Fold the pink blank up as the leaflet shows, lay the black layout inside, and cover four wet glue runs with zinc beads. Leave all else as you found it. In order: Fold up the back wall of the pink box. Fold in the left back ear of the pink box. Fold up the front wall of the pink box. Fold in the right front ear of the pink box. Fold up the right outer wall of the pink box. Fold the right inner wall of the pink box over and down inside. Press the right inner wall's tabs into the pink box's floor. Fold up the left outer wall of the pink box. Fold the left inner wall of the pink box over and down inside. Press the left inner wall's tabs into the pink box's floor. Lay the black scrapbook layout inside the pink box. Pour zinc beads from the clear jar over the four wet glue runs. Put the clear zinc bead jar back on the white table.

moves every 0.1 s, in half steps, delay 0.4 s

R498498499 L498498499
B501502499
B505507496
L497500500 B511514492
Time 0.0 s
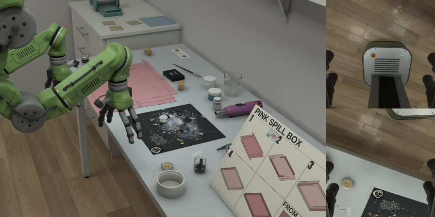C529 R466687560500600500427500569126t518426647i518574647m482574647r482426647e403652525 L406693625500600500573500432126t518574647i518426647m482426647r482574647e339654596

B516521488
B521528485
B526534481
B531539478
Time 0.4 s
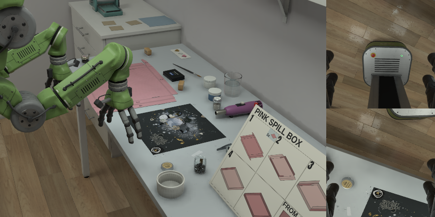C529 R466687562500600500428500570126t518426647i518574647m482574647r482426647e403652528 L406693628500600501572501431126t518574647i518426647m482426647r482574647e339654600

B535544475
B538548472
B541551470
B543554469
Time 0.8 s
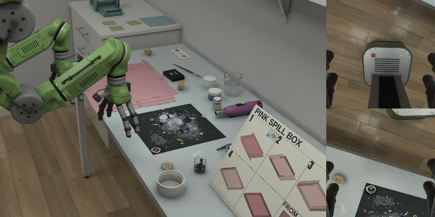C529 R464687573500600500432500573126t518426647i518574647m482574647r482426647e399652542 L408693642500600500569500427126t518574647i518426647m482426647r482574647e339654617

B544556468
B545557467
B545557467
B545556468
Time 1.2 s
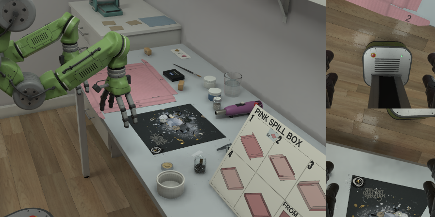C529 R463687590500600500438500579126t518426647i518574647m482574647r482426647e395652565 L413693664500600500562500422126t518574647i518426647m482426647r482574647e342654645

B543554469
B541551471
R499500497 B538549472
B535545474
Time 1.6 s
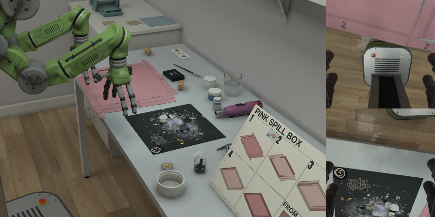C529 R463687612500600500447500585126t518426647i518574647m482574647r482426647e393652592 L421693691500600500553500415126t518574647i518426647m482426647r482574647e348654676

B530539477
B526533481
B522528484
B517522488
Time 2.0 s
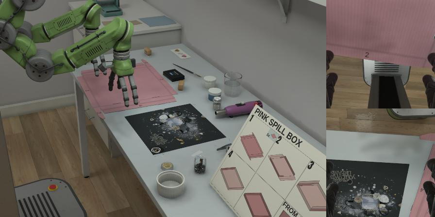C529 R465687629500600500454500589126t518426647i518574647m482574647r482426647e394652614 L429693710500600500546500411126t518574647i518426647m482426647r482574647e355654702

B511515492
B505508496
hold
hold
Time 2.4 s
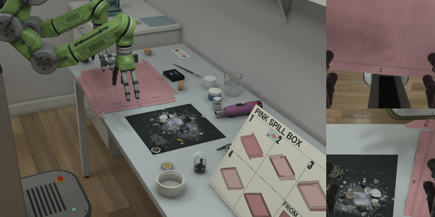C529 R466687637500600500458500591126t518426647i518574647m482574647r482426647e395652627 L434693720500600500543500410126t518574647i518426647m482426647r482574647e361654717

hold
hold
hold
hold
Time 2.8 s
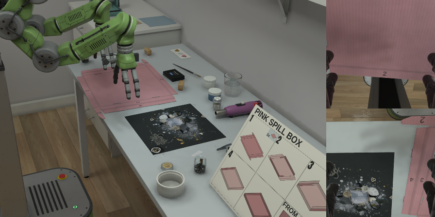C529 R466687638500600500458500591126t518426647i518574647m482574647r482426647e395652630 L435693721500600500542500409126t518574647i518426647m482426647r482574647e361654719

hold
hold
hold
hold
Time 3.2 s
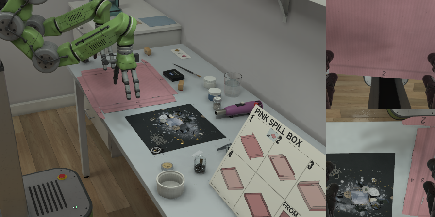C529 R466687638500600500458500591126t518426647i518574647m482574647r482426647e395652629 L435693721500600500542500409126t518574647i518426647m482426647r482574647e362654719

R495504515500492500500t500501500i500499500m500499500r500501500 L503502509500492500500
R494510532500482500500t500505502i500493503m500493503r500507503e496498501 L510504520501482503500t500497500i500503500m500503500r500497500e514492502
R493514550500472500500t500501500i500499500m500499500r500501500e496500501 L518508529501472504500t500496501i500506502m500506502r500494502e524492503
R489518562500466500500t500504501i500494502m500494502r500506502e498506499 L520510536503466505500t500487504i500520505m500520505r500480505
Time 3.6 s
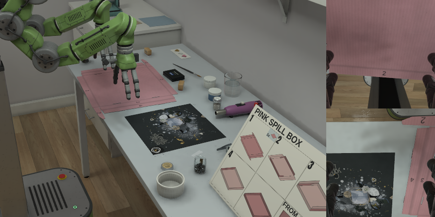C529 R466687638500600500458500591126t518426647i518574647m482574647r482426647e395652629 L435693721500600500542500409126t518574647i518426647m482426647r482574647e362654719

R488520565500464500500t500508502i500488503m500488503r500512503e500506500 L521512538503462505500t500497500i500503500m500503500r500497500
R488520565502464501500t500499500i500502499m500502499r500498499e502496501 L523510539503462505500t500499499i500500498m500500498r500500498e533492508
R490518566503464499500t500496499e503500503 L523510539503462503500t500502498i500495497m500495497r500505497e532490510
R487518567503462499500t500494498 L523508539503462503500t500499499i500500498m500500498r500500498
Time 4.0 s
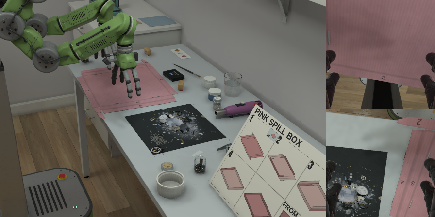C529 R465690648500600499443500582125t518429647i518570648m482570648r482430648e395652630 L438695727497600500558502418120t518569648i518433649m482433649r482567649e366653720

R488520565501462498500 L521510538503462503500t500496499i500503499m500503499r500497499
R490520566502464501500i500502499m500502499r500498499 L523510539503462505500t500494500i500504500m500504500r500496500
R490520566502464501500 L523510539503462505500t500495500i500505500m500505500r500495500
R488520565502464501500t500502500i500499500m500499500r500501500 L523510539503462503500t500494500i500505500m500505500r500495500
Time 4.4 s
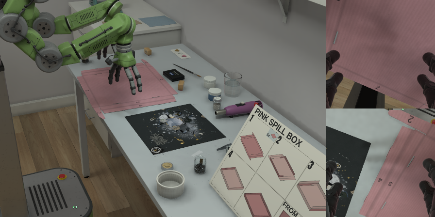C529 R463694662500600499423500564126t518428647i518570648m482570648r482429648e396653630 L443698735493600501578506438116t518566647i518434647m482434647r482566647e374652723

R488520565503464499500t500505501i500494502m500494502r500506502 L523510539503464503500t500493500
R488518565503462499500t500501500i500499500m500499500r500501500 L521510538503464505500t500497500i500505500m500505500r500495500
R488518565503462499500t500504501i500493502m500493502r500507502 L521510538503462505500t500494500i500505500m500505500r500495500
R488520565502464501500t500498499i500502499m500502499r500498499 L523510539503462503500t500498500i500505500m500505500r500495500
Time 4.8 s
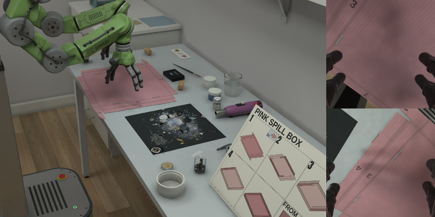C529 R460700677500600499407500538126t518429647i518571647m482571647r482428647e399654633 L449700744488599499593511465102t518559647i518441647m482441647r482559647e382651726

R490520564502464501500 L523508539503462503500t500493500i500505500m500505500r500495500
R490518564501464498500 L523510539503462505500t500497500i500505500m500505500r500495500
R488518565501462498500t500499500 L521510538503462505500t500493500i500505500m500505500r500495500
R488518565502462501500 L521510538503464503500t500493500i500507500m500507500r500493500
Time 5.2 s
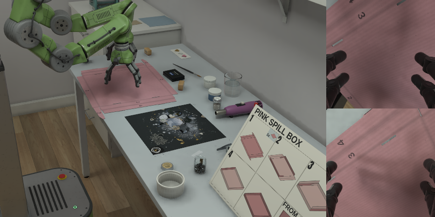C529 R458704691500600499401500511121t518431647i518568648m482568648r482432648e403656638 L454703753485599497599515492091t518553647i518446647m482446647r482554647e390650731

R490520564502464501500 L521508538503464503500t500492500i500505500m500505500r500495500
R491518562503466499500 L522508536503464503500i500505500m500505500r500495500
R489514553503470499500 L519506531503468503500t500502500i500505500m500505500r500495500
R492510539502478501500 L514506523501476503500t500502500r500495500
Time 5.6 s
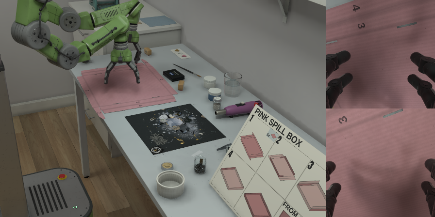C529 R456708704500600499401500487126t518429647i518570647m482570647r482430647e407655646 L458705760482598494597519516079t518546647i518451647m482451647r482549647e397648736

R496506520502488501500 L505502510502488501500t500500499i500502500m500502500r500498500
Lt500491499i500510499m500510499r500490499
Lt500499500i500501500m500501500r500499500
L499496497t500495500i500507500m500507500r500493500
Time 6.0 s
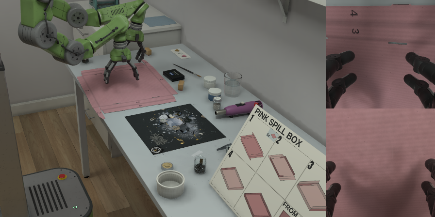C529 R455712716500600499406500465126t518429647i518570647m482570647r482429647e410655653 L463707767480598491589522539071t518544647i518458647m482458647r482542647e404645741

Lt500502500i500497500m500496500r500504500
Lt500501500i500497500m500497500r500503500
hold
hold
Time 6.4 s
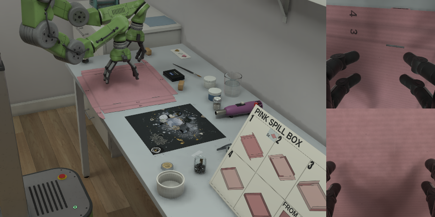C529 R454712716500600500407500464126t518429647i518570647m482570647r482429647e410655653 L463707767481598492589521540062t518540647i518462646m482462646r482538646e404645741

hold
hold
R499512497
R499526497
R499538497
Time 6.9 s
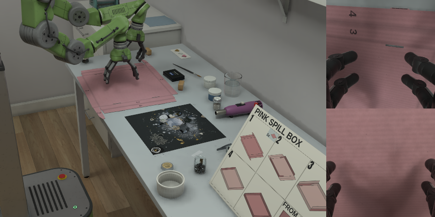C529 R455712716500600500407500464126t518429647i518570647m482570647r482429647e410655653 L463707767481598492589521539065t518541646i518459646m482459646r482541646e404645741

R497540497
R499536497
R494530498501498498500
R480518490
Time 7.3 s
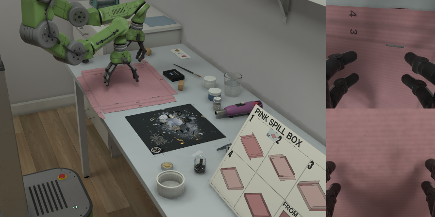C529 R455717716500600500407500464126t518429647i518570647m482570647r482429647e410656653 L463707767481598492590521539065t518541646i518459646m482459646r482541646e404645741

R462510480500496500500
R452510474500496500500t500501500
R452508474500496500500i500499500m500499500
R450508474500496500500t500502500r500502500
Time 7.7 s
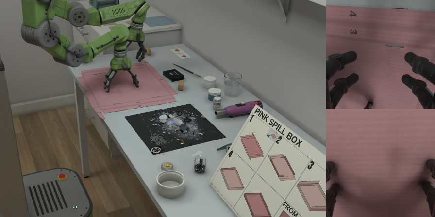C529 R452722715500600500407500463126t518428647i518571647m482571646r482428646e409658652 L463707767481598492590521539065t518541646i518459646m482459646r482541646e404645741

R452508474 L499498496
R452508474500496500500 L505500483499500502500
R453508475500496500500t500502501r500502501 L513504464497500503500
R461508477498496499500i500498501r500502501 L523508447496500507500
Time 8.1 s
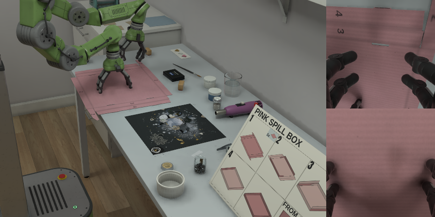C529 R443722711500600500408500461126t519428646i518571646m482571646r482428646e404659646 L463707767481598492589521539065t518541646i518459646m482459646r482541646e404645741

R470508482t500503501m500499501 L529510436497500510500
R481508488 L525508441498500508500
Rm500499501r500503501 L519506454496500505500
L508502475
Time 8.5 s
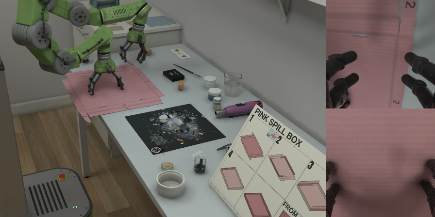C529 R436722707500600500409500459126t519428646i518571646m482571646r482429646e399660639 L466708761478597490589524539065t518541646i518459646m482459646r482541646e407643740

L501498492
hold
hold
R501496498502502494500t500500501i500502500m500502500r500500501 L500510500
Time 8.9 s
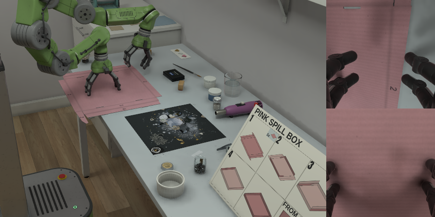C529 R434722707500600500409500459126t519429646i518571647m482571647r482429646e398661638 L470710751473596488588529538065t518541646i518459646m482459646r482541646e413640737

R502486501506504489500i500501501r500501502 L500522500
R479480493507502483500r500499501 L500526500
R448480479507502483500 L500524500
R432484470507500483500t500504501i500493502m500493502r500506501 L501524498
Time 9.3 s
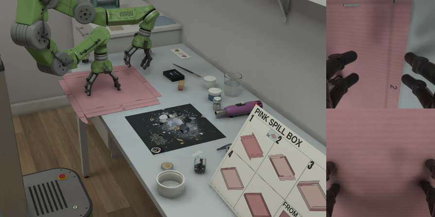C529 R434722707501600500409501459125t519430647i518571647m482571647r482429647e398661638 L470711751474596488588529538066t518541646i518459646m482459646r482541646e413640737

R434488469507500485500t500500499i500500499m500498500r500500499 L501522498
R452504479506500487500t500503501i500496501m500495502r500503501 L498514499
R474518490503500490500t500509502i500488503m500487503r500511503
R489516496t500499500i500502499m500502499r500498499
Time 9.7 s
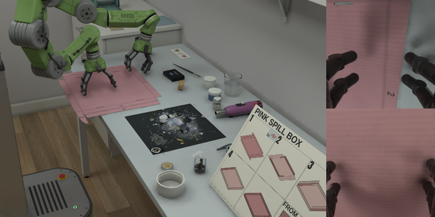C529 R426718704512599505409513461125t519430647i518571648m482571647r482429648e393661627 L471716751473596488588529538066t518541646i518459646m482459646r482541646e415639737

Ri500504498r500496498 L498498499
Ri500507497m500508497 L489500496
Ri500506498 L480500491500502500500
Rt500499499i500505498m500502499 L474500490
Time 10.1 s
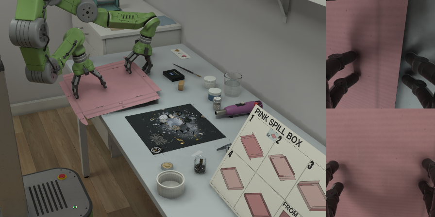C529 R420719701519598508410521461113t519436649i518565649m482565649r482437650e392661620 L471718751473596488588529538066t518541646i518459646m482459646r482541646e416638738

R499502497500500500500 L476498488
R502508501496500511500 L483498493
R506514502491500520500i500500499
R505510504490500524500i500498501
